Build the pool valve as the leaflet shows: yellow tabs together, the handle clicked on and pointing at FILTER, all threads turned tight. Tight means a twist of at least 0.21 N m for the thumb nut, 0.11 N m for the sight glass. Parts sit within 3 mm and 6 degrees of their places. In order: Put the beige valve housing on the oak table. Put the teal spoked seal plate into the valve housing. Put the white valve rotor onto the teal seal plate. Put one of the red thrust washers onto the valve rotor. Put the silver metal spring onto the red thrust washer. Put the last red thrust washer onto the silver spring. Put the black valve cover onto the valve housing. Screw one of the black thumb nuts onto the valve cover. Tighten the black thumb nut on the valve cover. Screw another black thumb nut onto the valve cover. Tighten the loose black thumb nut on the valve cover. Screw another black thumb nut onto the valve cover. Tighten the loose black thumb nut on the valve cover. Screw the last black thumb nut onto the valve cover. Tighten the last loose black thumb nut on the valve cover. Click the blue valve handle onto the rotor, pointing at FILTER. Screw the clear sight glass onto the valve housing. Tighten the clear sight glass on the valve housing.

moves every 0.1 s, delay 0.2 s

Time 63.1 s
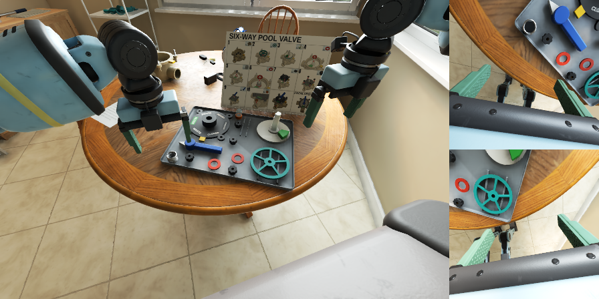C549 R566567338500600500596500530110e623501287 L464578328500600499595501530110e409532275 E482549

hold
E509498
E532494
E565488
E598483
E625478
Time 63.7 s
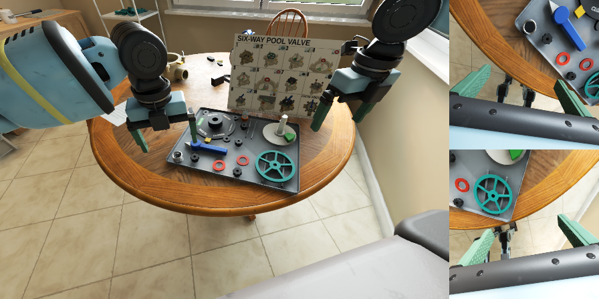C548 R577567330500600500598500519110e628501273 L475579331500600499598501519110e414532285 E489548

E639475
E640475
E627477
E601482
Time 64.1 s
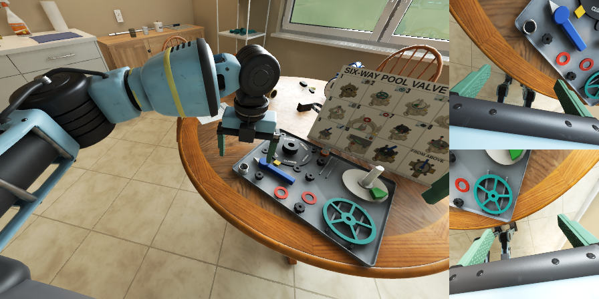C541 R619569265500600499590500457110e626503189 L537580327499600500590501457110e461534326 E525541

E566488
hold
hold
hold
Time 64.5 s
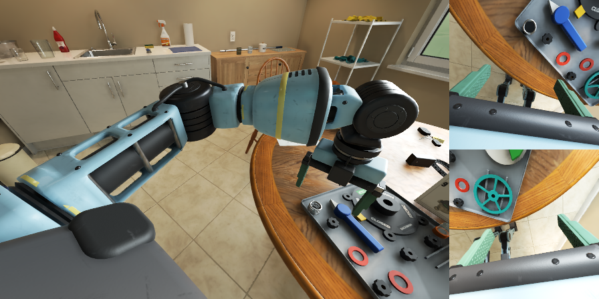C538 R624570229500600500574500433110e609504154 L563581312499600500574501433110e490535333 E542538

hold
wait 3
B501501500
B502502500
B503505500
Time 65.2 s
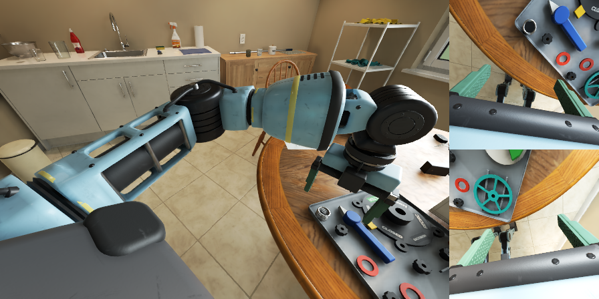C538 R624570228500600500574500432110e608504154 L563581311499600500574501433110e491535333 E542538

B505507500
B507510500
B508512500
B510514500
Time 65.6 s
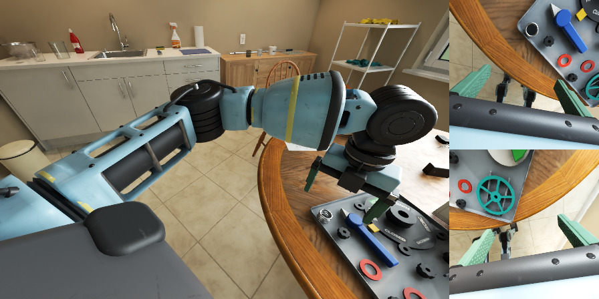C538 R624570228500600500574500432110e608504154 L564581311499600500574501433110e491535333 E542538

B511516500
B513518500
B514521500
B516523500
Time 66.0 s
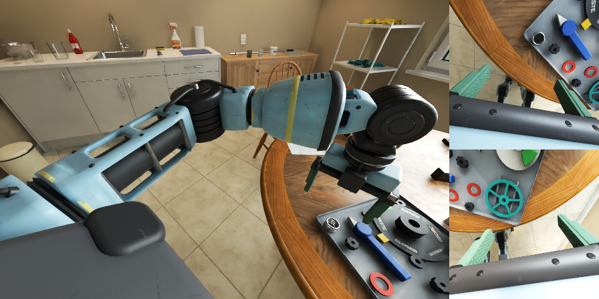C538 R624570228500600500574500432110e608504154 L563581311499600500574501433110e490535333 E542538

B517524500
B518526500
B519528500
B520529500
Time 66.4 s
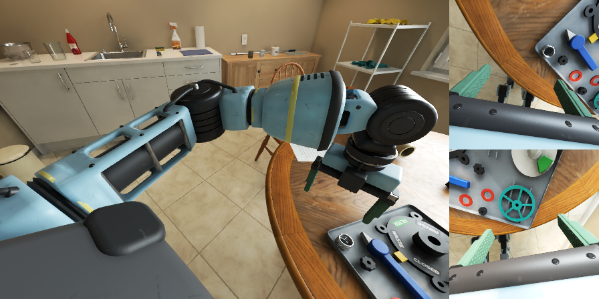C538 R624570228500600500574500432110e608504152 L563581311499600500574501433110e491535331 E542538

B522531500
B523533500
B524534500
B524535500
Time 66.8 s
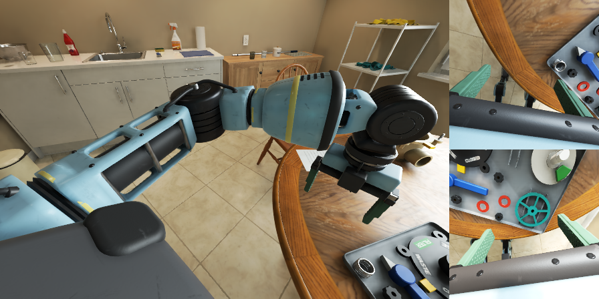C538 R624570228500600500574500432110e609504151 L563581311499600500574501433110e491535330 E542538

B525536500
B526537500
B527538500
B527539500
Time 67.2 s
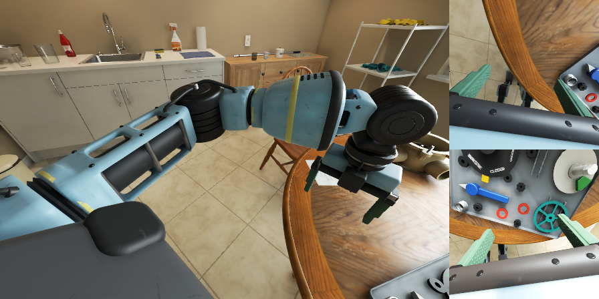C538 R624570228500600500574500432110e608504154 L563581311499600500574501433110e491535333 E542538

B527539499
B528540499
B528540500
B528541500
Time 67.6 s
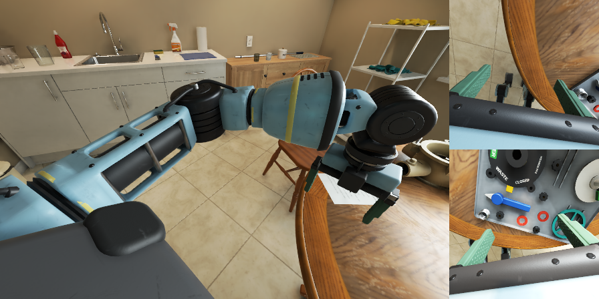C538 R624570228500600500574500432110e608504154 L563581311499600500574501433110e491535333 E542538

B528541500
B528541500
B528540500
B529540500
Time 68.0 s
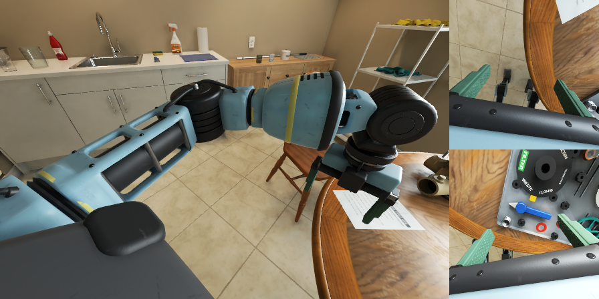C538 R624570228500600500574500432110e609504151 L564581311499600500574501433110e491535330 E542538

B528539500
B527539500
B526539500
B526538500
